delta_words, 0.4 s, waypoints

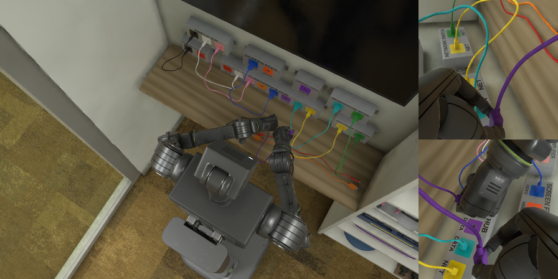R 212 1424 525, 66 62 44, -56 1 83, 4, tips 13 28 104, 13 52 106, 5 38 52, -8 36 47, -18 35 43. L 155 1517 627, 21 66 72, -96 -1 29, 5, tips 13 -26 105, 13 -51 106, 5 -38 53, -9 -36 47, -18 -35 42. Base. Camera 2504, -7 94 34, 100 7 0

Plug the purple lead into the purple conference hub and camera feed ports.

R right 23 up 60 away 85 tipnear 1 ccw 16 tipleft 2 close 4t503520492i504479492m500500500r500499500l501499501 L right 30 up 5 away 40 cw 12 close 5t503477491i505523490m500500500r500500500l501501501 B500500500
